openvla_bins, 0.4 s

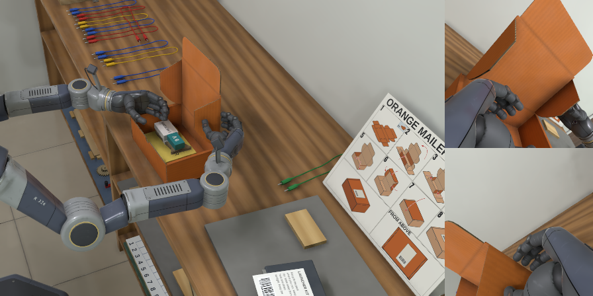R -19 -70 1518, -48 -59 65, 88 -29 38, 38, tips 14 22 124, 21 74 125, 4 76 125, -12 75 122, -28 71 109. L -186 -89 1616, 60 59 -55, -80 40 -44, 52, tips 15 -13 124, 21 -80 125, 4 -80 125, -12 -81 121, -25 -84 109. Base. Camera 1925, 4 -76 -65

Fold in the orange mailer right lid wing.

128 112 129 128 128 128 86 128 131 128 128 128 128 128 128 128 128 128 128 128 122 128 128 128 128 128 128 128 139 128 128 128 128 128 128 128 128 128 128 128 128 128 128 128 128 128 128
